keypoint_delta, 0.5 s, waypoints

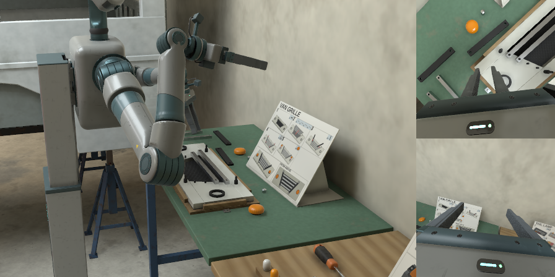R 122 303 1623, 86 29 43, 46 -5 -89, 128. L -57 721 2298, 31 95 -10, -30 0 -95, 34. Base. Camera 816, 0 32 95, 100 1 0

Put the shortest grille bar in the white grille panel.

R499500501501499499501499499 L435531635528502540466501550 B500500500
